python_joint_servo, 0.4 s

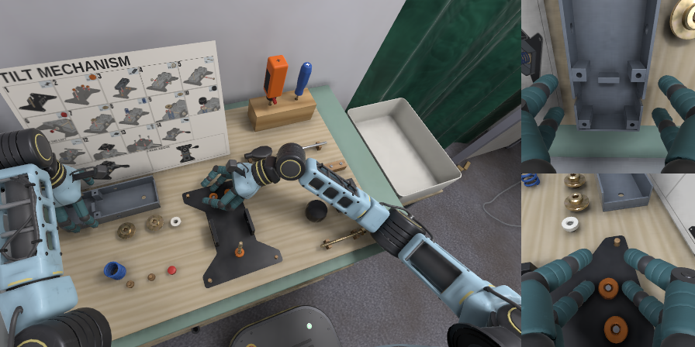R joints 53 7 -48 78 73 -62 56, 544 137 44, 14 82 -56, 98 -17 -2, 29, tips 19 -22 131, 19 23 130, -19 22 131, -19 -22 131. L joints 84 41 -63 45 70 -102 1, 596 422 61, 1 0 -100, -100 0 -1, 93, tips 19 55 131, 19 -55 131, -19 -55 131, -19 55 131. Torso joints 530. Base. Camera 253 182 692, 42 -25 -87, -33 -94 11
right.servo_j([0.917, 0.121, -0.842, 1.356, 1.282, -1.079, 0.969])
right.gripper.move(0.029)
right.move_thumb(0.019, -0.022, 0.131)
right.move_index(0.019, 0.023, 0.130)
right.move_middle(-0.019, 0.022, 0.131)
right.move_ring(-0.019, -0.022, 0.131)
left.servo_j([1.461, 0.719, -1.098, 0.785, 1.224, -1.780, 0.009])
left.gripper.move(0.093)
left.move_thumb(0.019, 0.055, 0.131)
left.move_index(0.019, -0.055, 0.131)
left.move_middle(-0.019, -0.055, 0.131)
left.move_ring(-0.019, 0.055, 0.131)
torso.move(0.530)
base.move(0.000, 0.000, 0.000)

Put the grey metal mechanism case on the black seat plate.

right.servo_j([0.916, 0.122, -0.842, 1.357, 1.282, -1.079, 0.969])
left.servo_j([1.414, 0.727, -1.094, 0.803, 1.221, -1.744, 0.016])
left.gripper.move(0.094)
left.move_thumb(0.019, 0.055, 0.132)
